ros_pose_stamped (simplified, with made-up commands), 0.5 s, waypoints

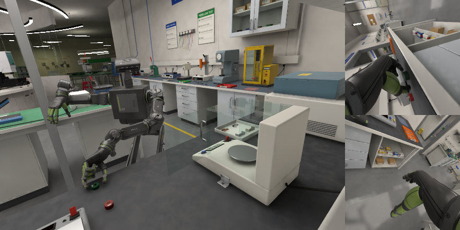R 398 -312 978, 0 0 -100, 100 0 0, 96, tips 15 -12 123, 21 106 124, 4 106 125, -13 107 122, -28 104 102. L 789 135 838, 73 47 -50, -54 84 1, 32, tips 15 -14 125, 15 -78 125, 6 -44 74, -10 -40 66, -21 -39 60. Camera 1293 571 1292, -93 -18 -32, -17 98 -8
right_pose: {position: {x: 0.3979, y: -0.3116, z: 0.9779}, orientation: {x: -0.707, y: -0.707, z: 0.000, w: 0.001}}
right_gripper: {position: 0.0960}
right_thumb: {thumb_x: 0.0149, thumb_y: -0.0120, thumb_z: 0.1231}
right_index: {index_x: 0.0211, index_y: 0.1056, index_z: 0.1242}
right_middle: {middle_x: 0.0039, middle_y: 0.1063, middle_z: 0.1253}
right_ring: {ring_x: -0.0126, ring_y: 0.1067, ring_z: 0.1216}
right_little: {little_x: -0.0282, little_y: 0.1043, little_z: 0.1022}
left_pose: {position: {x: 0.7894, y: 0.1351, z: 0.8382}, orientation: {x: -0.240, y: 0.831, z: 0.144, w: 0.481}}
left_gripper: {position: 0.0316}
left_thumb: {thumb_x: 0.0152, thumb_y: -0.0144, thumb_z: 0.1245}
left_index: {index_x: 0.0149, index_y: -0.0782, index_z: 0.1254}
left_middle: {middle_x: 0.0061, middle_y: -0.0437, middle_z: 0.0740}
left_ring: {ring_x: -0.0102, ring_y: -0.0403, ring_z: 0.0664}
left_little: {little_x: -0.0213, little_y: -0.0391, little_z: 0.0597}

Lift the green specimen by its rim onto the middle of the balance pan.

right_pose: {position: {x: 0.3975, y: -0.3114, z: 0.9781}, orientation: {x: -0.707, y: -0.707, z: 0.000, w: 0.001}}
left_pose: {position: {x: 0.7911, y: 0.1350, z: 0.8341}, orientation: {x: -0.240, y: 0.829, z: 0.145, w: 0.483}}
left_gripper: {position: 0.0000}
left_thumb: {thumb_x: 0.0153, thumb_y: -0.0273, thumb_z: 0.1246}
left_index: {index_x: 0.0152, index_y: -0.0650, index_z: 0.1255}
left_middle: {middle_x: 0.0061, middle_y: -0.0437, middle_z: 0.0750}
left_ring: {ring_x: -0.0102, ring_y: -0.0403, ring_z: 0.0659}
left_little: {little_x: -0.0214, little_y: -0.0392, little_z: 0.0601}
